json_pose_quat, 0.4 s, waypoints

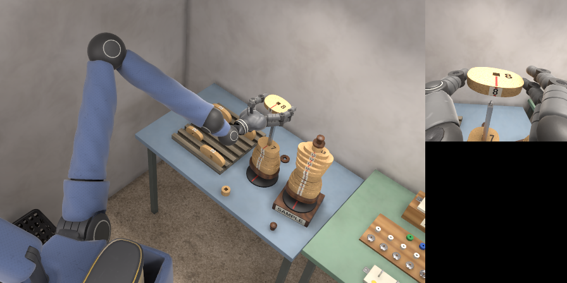R -380 -977 444, -52 -86 0, -85 51 11, 112, tips 0 -67 177, 15 73 178, -15 64 180. Base. Camera -445 397 1645, 15 -67 -73, -96 -29 7
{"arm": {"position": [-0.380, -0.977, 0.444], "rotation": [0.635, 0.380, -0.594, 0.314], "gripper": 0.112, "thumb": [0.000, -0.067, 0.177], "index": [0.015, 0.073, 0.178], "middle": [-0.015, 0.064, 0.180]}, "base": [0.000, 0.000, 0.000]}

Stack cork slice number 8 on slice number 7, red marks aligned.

{"arm": {"position": [-0.380, -0.976, 0.370], "rotation": [0.636, 0.378, -0.596, 0.311], "gripper": 0.097, "thumb": [0.000, -0.056, 0.177], "index": [0.015, 0.072, 0.178], "middle": [-0.015, 0.048, 0.180]}}
